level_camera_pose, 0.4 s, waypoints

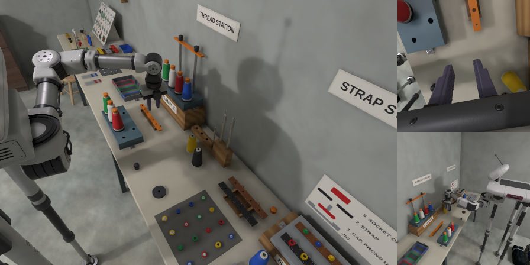R -163 608 843, -8 99 13, 84 0 54, 30. Base. Camera 830, 5 67 74, 100 -8 0
R459652461492599513584500554030 B500500500

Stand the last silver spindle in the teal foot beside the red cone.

R495654455501600498584500554030
